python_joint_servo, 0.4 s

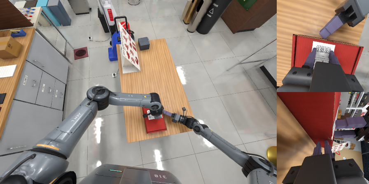R joints 12 55 -66 83 -4 38 -74, 370 -204 857, 37 88 -31, -10 36 93, 14. L joints 61 -1 -101 82 -60 -28 90, 347 -138 894, 6 -23 -97, -97 -25 0, 44. Torso joints 565. Base. Head 6 69. Camera 216 6 1673, 36 4 -93, 10 -100 0
right.servo_j([0.203, 0.967, -1.159, 1.443, -0.065, 0.664, -1.298])
right.gripper.move(0.014)
left.servo_j([1.071, -0.026, -1.760, 1.426, -1.053, -0.485, 1.573])
left.gripper.move(0.044)
torso.move(0.565)
base.move(0.000, 0.000, 0.000)
head.move(0.099, 1.200)

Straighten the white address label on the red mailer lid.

right.servo_j([0.203, 0.966, -1.159, 1.447, -0.065, 0.660, -1.299])
left.servo_j([1.061, -0.096, -1.755, 1.324, -1.038, -0.465, 1.541])
